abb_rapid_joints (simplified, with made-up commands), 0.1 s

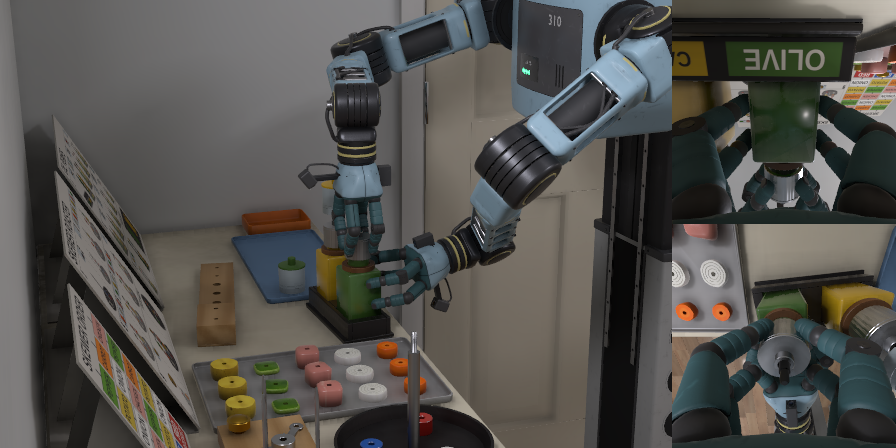R joints 74 11 -86 83 74 -89 167, 457 22 967, 0 0 -100, -8 -100 0, 16, tips 19 -16 130, 19 17 130, -19 17 130, -19 -17 130. L joints 62 7 -132 97 -16 -103 40, 439 22 894, 98 1 -22, -1 100 0, 49, tips 18 33 130, 19 -33 131, -19 -33 131, -19 33 131. Torso joints 788. Base. Camera 1055 1568 1521, -33 -90 -30, -94 35 -2
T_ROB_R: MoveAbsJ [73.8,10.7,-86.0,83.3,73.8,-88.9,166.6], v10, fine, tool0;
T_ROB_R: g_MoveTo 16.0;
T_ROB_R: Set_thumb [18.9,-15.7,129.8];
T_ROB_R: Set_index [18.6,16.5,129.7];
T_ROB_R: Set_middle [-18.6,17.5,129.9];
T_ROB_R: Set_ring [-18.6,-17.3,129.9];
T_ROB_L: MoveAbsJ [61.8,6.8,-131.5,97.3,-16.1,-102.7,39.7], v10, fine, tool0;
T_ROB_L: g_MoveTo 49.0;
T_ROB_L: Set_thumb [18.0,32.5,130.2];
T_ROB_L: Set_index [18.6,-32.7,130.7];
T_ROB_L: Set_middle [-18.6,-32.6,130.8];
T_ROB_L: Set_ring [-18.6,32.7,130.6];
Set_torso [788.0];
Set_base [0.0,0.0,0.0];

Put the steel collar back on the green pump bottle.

T_ROB_R: MoveAbsJ [73.8,10.7,-86.1,83.4,73.9,-88.9,166.2], v10, fine, tool0;
T_ROB_R: g_MoveTo 2.8;
T_ROB_R: Set_thumb [18.9,-16.7,129.8];
T_ROB_R: Set_index [18.6,15.5,129.7];
T_ROB_R: Set_middle [-18.6,16.5,130.0];
T_ROB_R: Set_ring [-18.6,-18.3,129.9];
T_ROB_L: MoveAbsJ [61.7,6.8,-131.5,97.3,-16.0,-102.7,39.7], v10, fine, tool0;
T_ROB_L: g_MoveTo 34.1;
T_ROB_L: Set_thumb [17.9,4.4,122.1];
T_ROB_L: Set_index [19.6,12.2,110.6];
T_ROB_L: Set_middle [-17.6,11.5,110.7];
T_ROB_L: Set_ring [-17.6,-11.3,110.6];
